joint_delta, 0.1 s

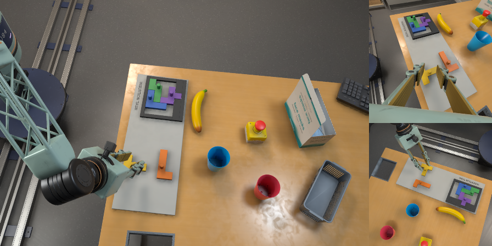R joints 49 59 69 36 67 54, 776 -570 85, 30 48 -83, 85 -53 0, 44. Torso joints 150. Camera 892 -927 1057, 4 47 -88, 100 6 8

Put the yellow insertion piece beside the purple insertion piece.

R499506503503492496500
